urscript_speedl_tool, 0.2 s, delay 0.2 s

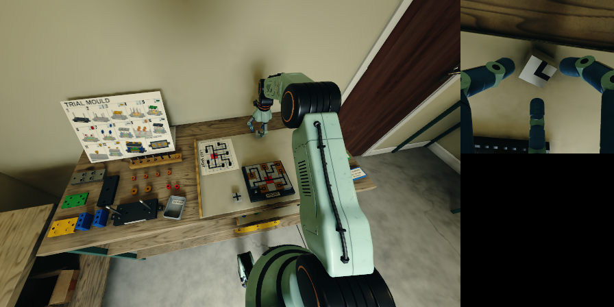R 160 625 623, 0 100 0, 98 0 -19, 54, tips 0 -35 146, 31 17 146, -30 17 146. Base. Camera 682, 0 80 59, 100 0 0

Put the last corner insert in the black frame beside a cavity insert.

speedl(in_tool([0.000, 0.002, 0.033, 0.00, 0.00, 0.00]), a=5)
rq_move(219)
set_thumb([0.000, 0.028, 0.000])
set_index([-0.019, -0.014, 0.001])
set_middle([0.019, -0.011, 0.001])
set_base([0.000, 0.000, 0.00])
